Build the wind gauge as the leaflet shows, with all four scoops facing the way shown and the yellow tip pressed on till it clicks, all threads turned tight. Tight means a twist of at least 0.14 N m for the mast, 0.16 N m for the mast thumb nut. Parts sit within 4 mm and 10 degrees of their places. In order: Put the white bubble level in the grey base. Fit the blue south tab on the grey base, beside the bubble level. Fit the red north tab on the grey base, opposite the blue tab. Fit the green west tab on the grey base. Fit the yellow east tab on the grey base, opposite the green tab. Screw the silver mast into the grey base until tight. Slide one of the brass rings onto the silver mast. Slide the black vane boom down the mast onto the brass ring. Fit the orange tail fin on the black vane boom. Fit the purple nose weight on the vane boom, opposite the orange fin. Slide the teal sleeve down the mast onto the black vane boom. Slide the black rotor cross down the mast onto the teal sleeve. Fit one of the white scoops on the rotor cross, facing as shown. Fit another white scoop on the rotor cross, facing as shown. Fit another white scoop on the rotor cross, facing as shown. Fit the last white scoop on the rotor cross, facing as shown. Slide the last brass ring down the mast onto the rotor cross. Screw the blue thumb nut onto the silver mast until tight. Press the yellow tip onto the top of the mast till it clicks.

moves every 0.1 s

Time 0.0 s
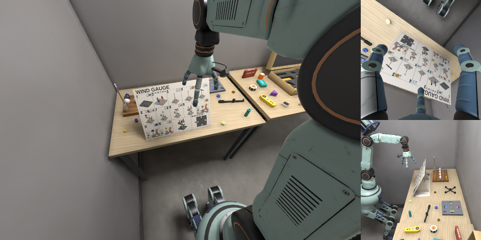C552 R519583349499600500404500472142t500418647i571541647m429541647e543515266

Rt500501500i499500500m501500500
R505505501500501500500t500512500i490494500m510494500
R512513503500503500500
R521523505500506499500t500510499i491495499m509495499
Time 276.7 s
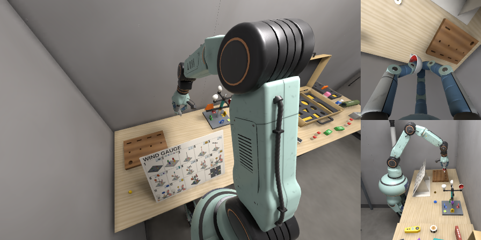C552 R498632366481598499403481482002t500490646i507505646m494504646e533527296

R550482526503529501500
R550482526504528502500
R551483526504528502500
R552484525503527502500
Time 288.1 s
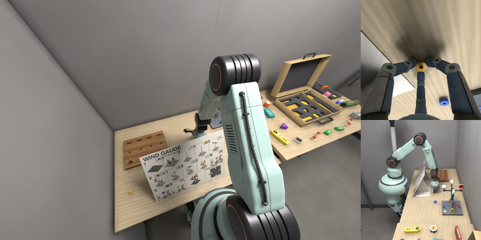C552 R530693349500600500563500578024t500481647i518510646m482510647e534549320

Rt500505500i496498500m504497500
Rt500502499i498499499m503498499
Rt500505497i494496496m507496496
hold
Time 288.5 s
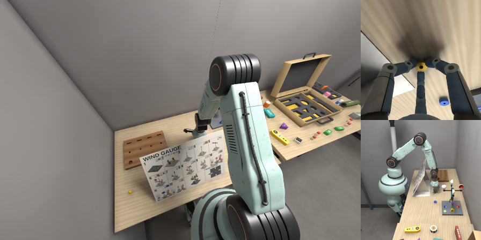C552 R530693349500600500563500578022t500482646i517510646m483509646e534549319

Ri495497498
Rm505497498
hold
hold
R501492501
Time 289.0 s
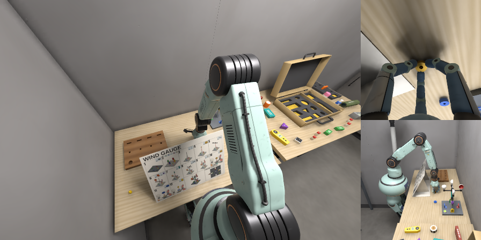C552 R530693349500600500563500578021t500482646i516509646m483509646e534549320

R502480503
R506467507500502500500
R510457513500503500500
R515451520500504500500
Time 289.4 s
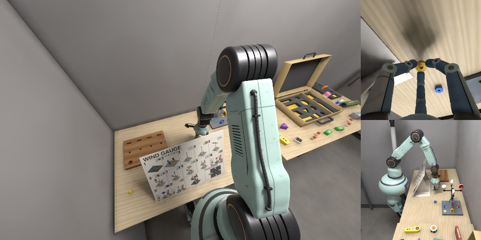C552 R532682351500600500564500577022t500482646i517510646m483510646e538540312

R519449524500505500500
R522450526500506500500
R523450528499506500500
R523451529499506500500
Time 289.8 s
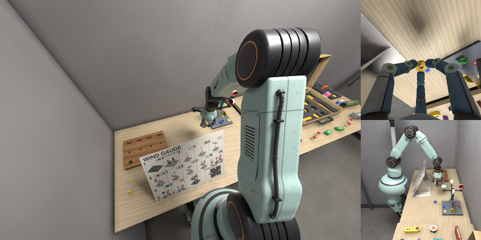C552 R541657363499600500571500571021t500483646i517510646m483510646e544531304

R523452529500505499500
R524453529500505499500
R524453530500505500500t500503499i495496497m506498498
R524454532500505500500
